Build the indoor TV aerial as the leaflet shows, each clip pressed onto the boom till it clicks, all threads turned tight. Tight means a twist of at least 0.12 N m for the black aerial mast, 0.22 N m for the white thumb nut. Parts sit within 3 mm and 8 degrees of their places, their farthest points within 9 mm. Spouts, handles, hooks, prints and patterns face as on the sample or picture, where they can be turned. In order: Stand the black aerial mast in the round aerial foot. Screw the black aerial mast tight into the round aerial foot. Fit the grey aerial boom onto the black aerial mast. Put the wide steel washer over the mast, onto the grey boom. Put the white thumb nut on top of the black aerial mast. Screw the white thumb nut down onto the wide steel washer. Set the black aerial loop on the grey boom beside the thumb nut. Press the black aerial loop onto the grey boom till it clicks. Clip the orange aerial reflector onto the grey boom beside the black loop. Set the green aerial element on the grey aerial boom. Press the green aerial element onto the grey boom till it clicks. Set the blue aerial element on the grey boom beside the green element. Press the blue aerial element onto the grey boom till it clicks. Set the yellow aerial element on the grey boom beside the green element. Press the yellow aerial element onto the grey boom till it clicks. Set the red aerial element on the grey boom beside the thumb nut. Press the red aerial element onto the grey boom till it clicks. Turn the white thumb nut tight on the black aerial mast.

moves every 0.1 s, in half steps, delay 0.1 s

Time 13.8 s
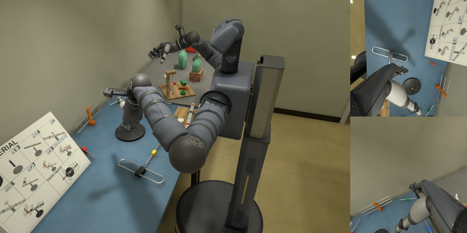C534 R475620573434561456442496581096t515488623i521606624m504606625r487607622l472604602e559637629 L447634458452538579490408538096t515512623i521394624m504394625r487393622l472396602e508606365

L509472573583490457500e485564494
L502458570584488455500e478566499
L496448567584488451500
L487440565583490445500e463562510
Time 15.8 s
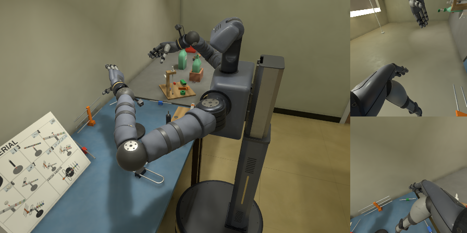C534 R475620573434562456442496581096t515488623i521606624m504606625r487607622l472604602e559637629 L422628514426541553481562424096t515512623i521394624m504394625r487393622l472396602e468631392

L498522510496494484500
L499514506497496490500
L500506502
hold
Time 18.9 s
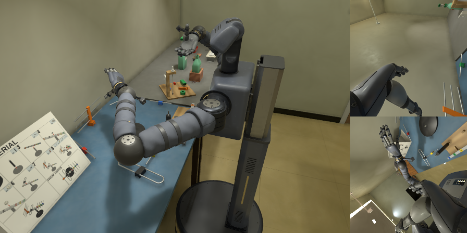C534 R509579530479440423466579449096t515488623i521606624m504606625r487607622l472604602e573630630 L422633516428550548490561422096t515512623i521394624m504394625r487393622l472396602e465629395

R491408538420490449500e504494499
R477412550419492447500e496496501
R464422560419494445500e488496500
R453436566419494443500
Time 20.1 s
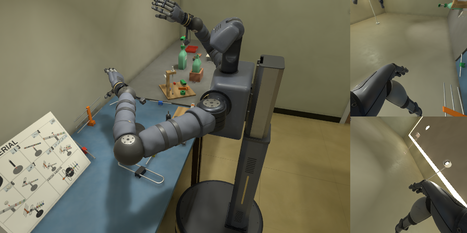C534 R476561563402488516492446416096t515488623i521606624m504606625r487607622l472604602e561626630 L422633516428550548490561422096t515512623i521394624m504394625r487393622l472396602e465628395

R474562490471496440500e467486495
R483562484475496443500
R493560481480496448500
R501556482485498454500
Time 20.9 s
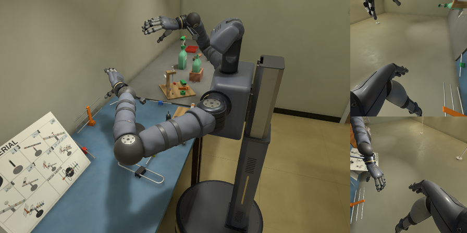C534 R473588556421561506452444432096t515488623i521606624m504606625r487607622l472604602e549621627 L422633516428550548490561422096t515512623i521394624m504394625r487393622l472396602e465628395

R509522493497500480500
R507514495498498488500
R506506497499500494500
R502502498
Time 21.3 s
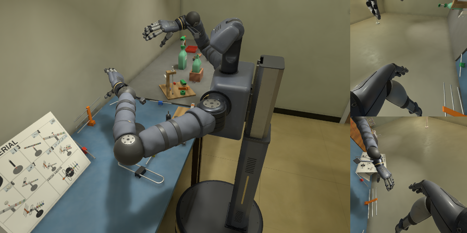C534 R475593554429570505446450433096t515488623i521606624m504606625r487607622l472604602e547620627 L422633516428550548490561422096t515512623i521394624m504394625r487393622l472396602e465628395

hold
R500500500
hold
L501496496
L507486479496498499500
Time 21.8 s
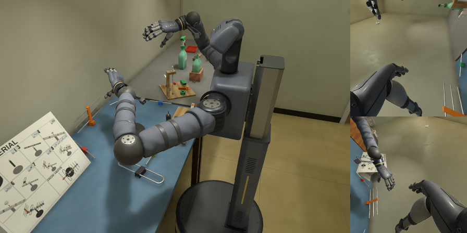C534 R476593554429571505445450433096t515488623i521606624m504606625r487607622l472604602e546620627 L422633516428550548490561422096t515512623i521394624m504394625r487393622l472396602e465628395

L510476460491496495500
L512468444487496494500
L513468435485496494500
L511472438487496496500
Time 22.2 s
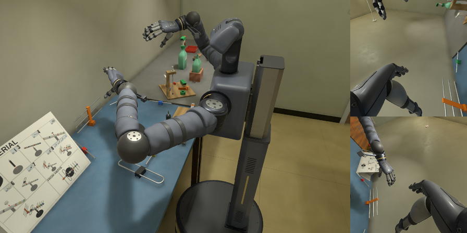C534 R476593554429571505445450433096t515488623i521606624m504606625r487607622l472604602e546620627 L424628507428555543494556417096t515512623i521394624m504394625r487393622l472396602e470621389

L508478446489496496500
L504486457491496495500
L501490467491498497500
L502496484
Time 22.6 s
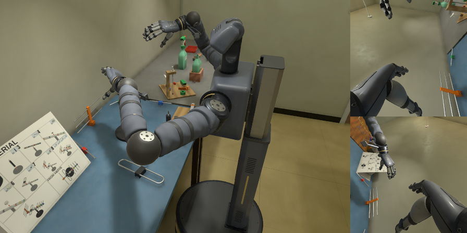C534 R476593554429571505445450433096t515488623i521606624m504606625r487607622l472604602e546620627 L425624496429560536498549413096t515512623i521394624m504394625r487393622l472396602e479614381

hold
L500500500
hold
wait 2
R500494500e498496500 L500494500e500488500
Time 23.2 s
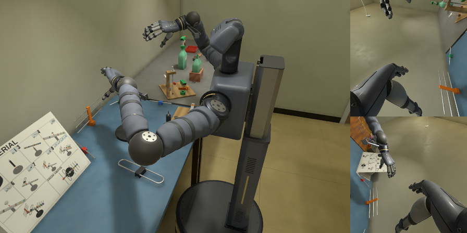C534 R476593554429571505445450433096t515488623i521606624m504606625r487607622l472604602e546620627 L425623494429561535498548412096t515512623i521394624m504394625r487393622l472396602e480614380

R500484500e498486500 L500486500e502478500
R500476500e500476500 L500476500e500472500
R502468500e500466500 L502468500e500468500
R500458500e500456500 L500456500e500458500
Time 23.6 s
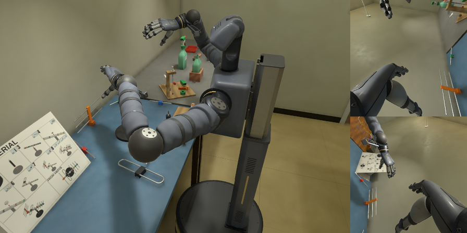C534 R475590554429570505445450433096t515488623i521606624m504606625r487607622l472604602e546617627 L425620494429561535498548412096t515512623i521394624m504394625r487393622l472396602e480610379

R500450500e498452498 L500450500e500452500
R500442500e493448497 L500442500e500448502
R502448500e496452499 L500448500e500454500
R502454500e500454500 L500454500e500456500
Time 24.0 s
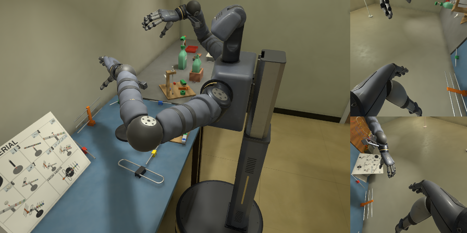C534 R475579554429571505445450433096t515488623i521606624m504606625r487607622l472604602e545607626 L425609494429561535498548412096t515512623i521394624m504394625r487393622l472396602e480600380

R500456500e500456500 L500456500e500456500
R500456500e500456500 L500456500e500456500
R500456500e500456500 L500456500e500456500
R500456500e500456500 L500456500e500456500
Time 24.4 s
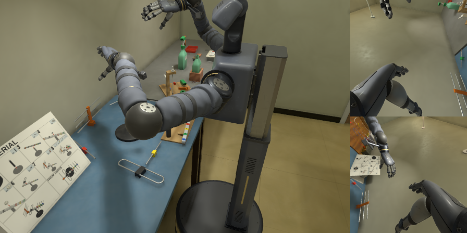C534 R476569554429571505445450433096t515488623i521606624m504606625r487607622l472604602e545597626 L425600494429561535498548412096t515512623i521394624m504394625r487393622l472396602e480590380

R500456500e500454500 L500456500e500456500
R500456500e500454500 L500456500e500456500
R500456500e500454500 L502456500e500456500
R500452500e500454500 L502452500e502454500
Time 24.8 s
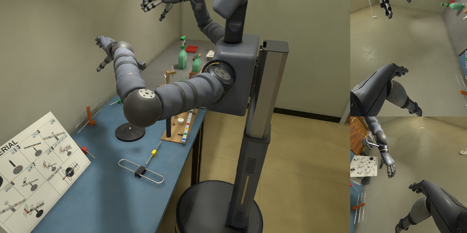C534 R475559554429571505445450433096t515488623i521606624m504606625r487607622l472604602e545587626 L425590494429561535498548412096t515512623i521394624m504394625r487393622l472396602e480581380

R500460500e500460500 L500460500e500460500
R502460500e500460500 L500460500e500460500
R500460500e500458500 L500460500e500458500
R500456500e500456500 L500456500e500456500
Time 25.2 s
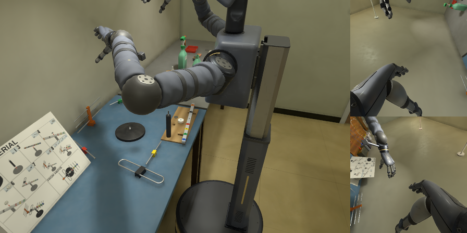C534 R476550554429571505445450433096t515488623i521606624m504606625r487607622l472604602e545578626 L425581494429561535498548412096t515512623i521394624m504394625r487393622l472396602e480571380

R500454500e500454500 L500456500e500456500
R502456500e500456500 L500456500e500456500
R500458500e500458500 L500458500e500458500
R500464500e502460502 L500462500e500460500
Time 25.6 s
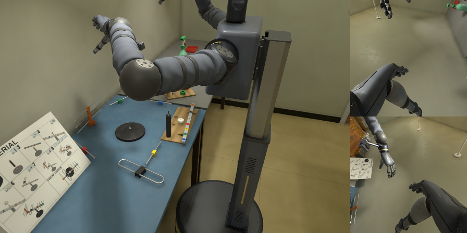C534 R476540554429571505445450433096t515488623i521606624m504606625r487607622l472604602e545568626 L425571494429561535498548412096t515512623i521394624m504394625r487393622l472396602e480562380

R500470500e507464503 L500470500e500462498
R500480500e504476501 L502480500e500474500
R500490500e500490500 L502490500
R500498500e500498500
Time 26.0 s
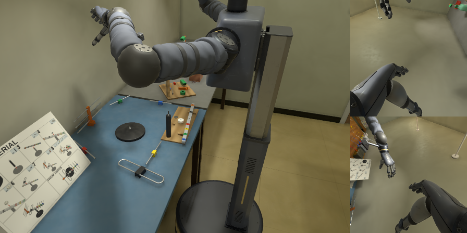C534 R476534554429570505445450433096t515488623i521606624m504606625r487607622l472604602e546561627 L425565494429561535498548412096t515512623i521394624m504394625r487393622l472396602e480554380

L498498500
hold
hold
hold
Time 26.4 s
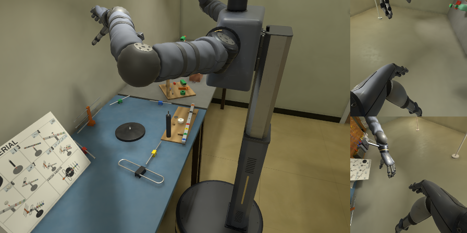C534 R475534554429571505445450433096t515488623i521606624m504606625r487607622l472604602e546561627 L425565494429561535498548412096t515512623i521394624m504394625r487393622l472396602e480554380

hold
Ri501500500r500487501l500497502
Ri502500500m501500500r500460494l502476507
Rm502500500r502439468l506444494
Ri502500500m502500500r503448451l507438465
Rr502474452l505460454
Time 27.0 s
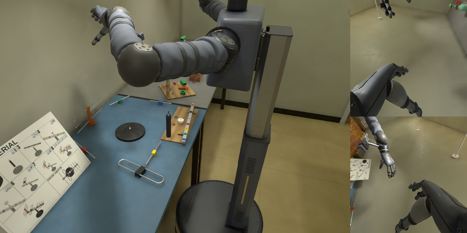C534 R475534554429571505445450433096t515488623i523605624m505606625r487566615l474578609e546561627 L425565494429561535498548412096t515512623i521394624m504394625r487393622l472396602e480554380

Rr501494473l502489463
Rr500500490l500500487
Rt500501501i500497501m500498500r500500497l500501494
R503518491503494495500t500510501i500487501m500490500
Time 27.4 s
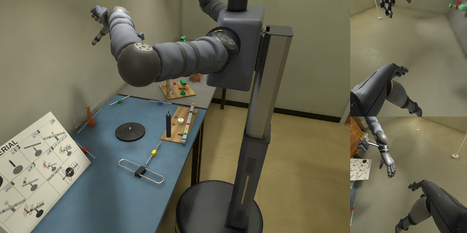C534 R476534554429571505445450433096t515488623i524605624m506606625r490540567l479538562e546561627 L425564494429561535498548412096t515512623i521394624m504394625r487393622l472396602e480554380

R505546481504486489500t500511501i500485501m500488500
R508572471508478485500t500515501i500488500m500488500
R510588462509472480500t500513500i500490499m500488500
R512596458511470478500t500513500i500489500m500488500
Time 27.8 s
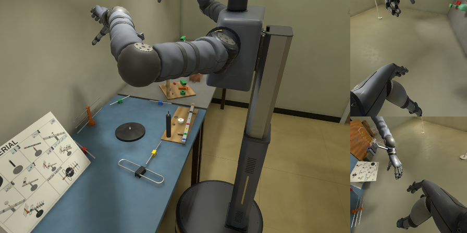C534 R477543550434575501449456427078t515499624i524591626m506595625r490540566l478539559e546564627 L425564494429561535498548412096t515512623i521394624m504394625r487393622l472396602e480554380

R512598456511470478500t500513500i500488500m500488500
R510600456511472478500t500512500i500488500m500488500
R510600458511472476500t500510500i500495500m500489500
R512598458511470476500t500502500i500496500m500495500
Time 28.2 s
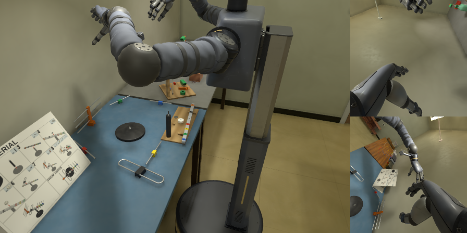C534 R479564541447585495460470413048t515515624i524577625m506580625r490540566l478539559e543572626 L425564494429561535498548412096t515512623i521394624m504394625r487393622l472396602e480554380

R512598458511470478500t500502500i500498500m500496500
R512600458509470478500t500504499i500496499m500497499e469538480
R510600458509470478500t500499500i500499500m500499500e466536477
R510598458511472478500t500507499i500496500m500496499
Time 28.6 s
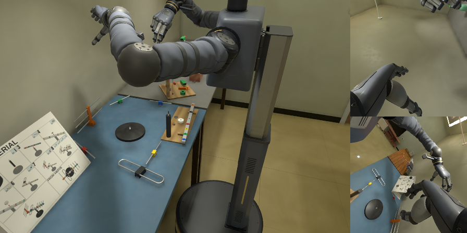C534 R483587532464593492476483404038t515520624i524573625m506573625r490540566l478539559e536580622 L425564494429561535498548412096t515512623i521394624m504394625r487393622l472396602e480554380

R512598456511472478500t500499500i500501500m500501500
R514598456511470478500t500500501i500501500
R514598456511470478500
R512598456511472478500t500499500
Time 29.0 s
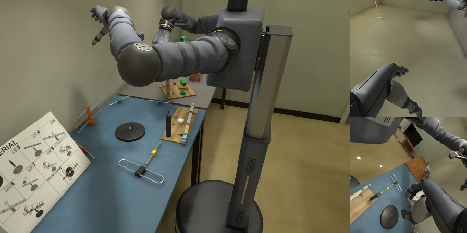C534 R486608522482598494496493400035t515522624i524572625m506572625r490540566l478539559e527589615 L425564494429561535498548412096t515512623i521394624m504394625r487393622l472396602e480554380

R513600454511472478500
R515598453508476483500
R515596453504484489500
R514590457503492495500
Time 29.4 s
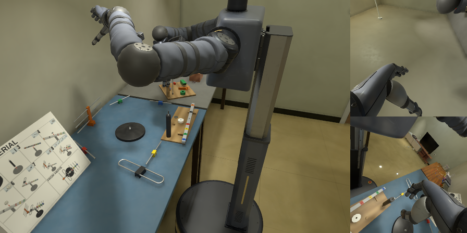C534 R489630513498600499516499401037t515521624i524572625m506573625r490540566l478539559e519599605 L425564494429561535498548412096t515512623i521394624m504394625r487393622l472396602e480554380

R515580463e498536474
R512564472
R509550478
R504530485
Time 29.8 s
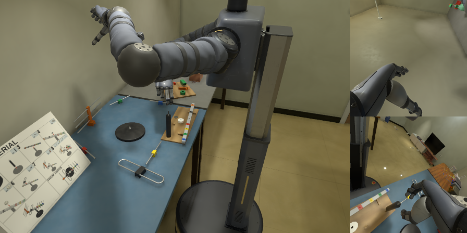C534 R492648505500600501520501402037t515521624i524572625m506573625r490540566l478539559e518608598 L425564494429561535498548412096t515512623i521394624m504394625r487393622l472396602e480554380

hold
R500500500
hold
hold
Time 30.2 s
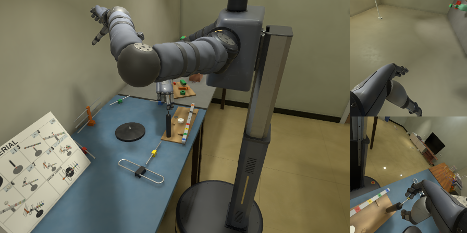C534 R493652503500600500519500402037t515521624i524572625m506573625r490540566l478539559e518610597 L425564494429561535498548412096t515512623i521394624m504394625r487393622l472396602e480554380

hold
R498522500
R498544498
R500554498
R500552500498500500500
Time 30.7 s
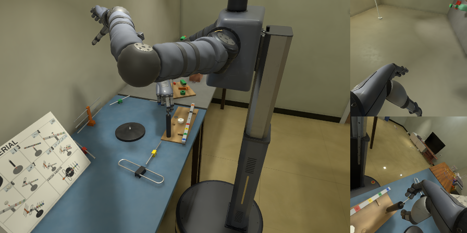C534 R492656503500600500519500402037t515521624i524572625m506573625r490540566l478539559e519612596 L425564494429561535498548412096t515512623i521394624m504394625r487393622l472396602e480554380

R500548500
R500542502t500504500i500496500m500497500
R500534500m500496500
R500526500t500504500i500496500
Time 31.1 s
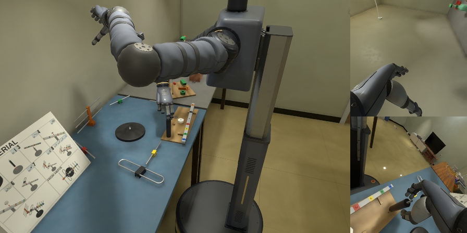C534 R492667503500600499519499402036t515521624i524572625m506573625r490540566l478539559e522616595 L425564494429561535498548412096t515512623i521394624m504394625r487393622l472396602e480554380

R500516500t500503500i500496500m500496500
Rt500503500i500496500m500496500
Rt500503500i500496500m500496500
Rt500503500i500495500m500496500
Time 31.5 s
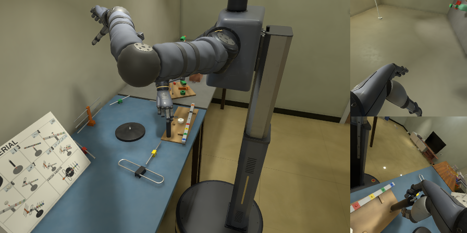C534 R492670503500600500519500402026t515526624i524566625m506567625r490540566l478539559e523618594 L425564494429561535498548412096t515512623i521394624m504394625r487393622l472396602e480554380

Rt500503500i500495500m500496500
Rt500504500i500495500m500496500
Rt500499500i500501500m500496500
Rt500501500i499499500m501500500
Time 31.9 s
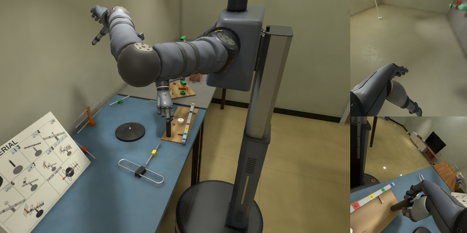C534 R492670503500600499519499402020t515528624i524562626m506563625r490540566l478539559e523618594 L425564494429561535498548412096t515512623i521394624m504394625r487393622l472396602e480554380

Rt501509498i499495499m500498499r500500499l501501499
Rt501517495i499491497m500495497r500500497l501501497
R500496500t501515496
R500480500t501515496i499491497m500493497r500500497
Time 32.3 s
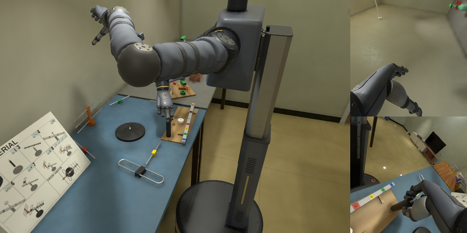C534 R492670503500600499519499402018t515529624i524562626m506562625r490540565l479539558e523618594 L425564494429561535498548412096t515512623i521394624m504394625r487393622l472396602e480554380

R498460500r500500497l501500498
R482448503500496500500l501500498
R460446506502492500500t502516495m499493497r500500497l500500498
R430458508502488500500t502518494i498490497m499492497r500501497l500500498
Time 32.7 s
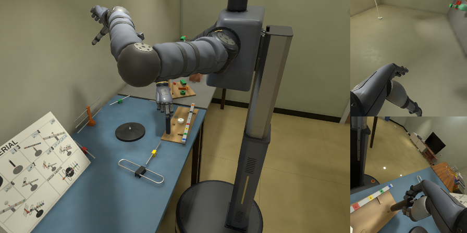C534 R491663503500600499520499402017t515529624i525561625m507562625r490540561l479540555e521615595 L425564494429561535498548412096t515512623i521394624m504394625r487393622l472396602e480554380

R408472510500484500500t502520494i497489497m499491497l500500498
R397488513500484500500r500501497l500501498
R395500516500484500500i497489496l500501498
R400508519502484500500r500501498
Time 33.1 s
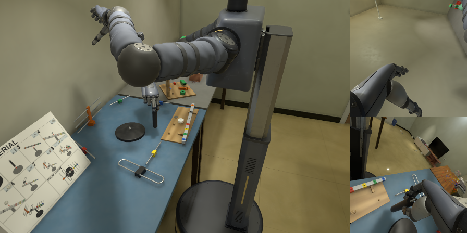C534 R473657505500600500530500405016t515530624i524561626m505562625r490541558l479540553e511609589 L425564494429561535498548412096t515512623i521394624m504394625r487393622l472396602e480554380

R404510522502484500500e453472442
R412512523500486502500r500501499l500501499e457472442
R422510522500490502500
R440508517502494502500
